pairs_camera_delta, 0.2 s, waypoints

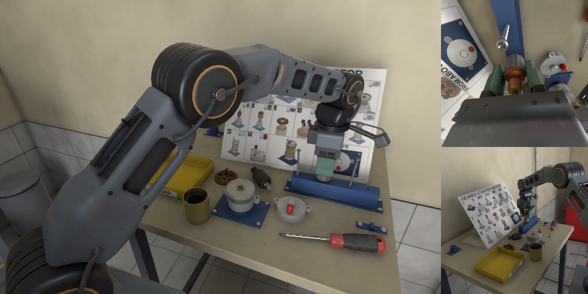R 254 42 645, 6 86 51, -42 48 -77, 41. Base. Camera 471, -6 -86 -51

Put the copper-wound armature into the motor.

position x=+0 y=+0 z=+0 rotation rx=+0.0 ry=-0.1 rz=+0.0 grip=-41 | base forward=+0 left=+0 turn_left=+0.0
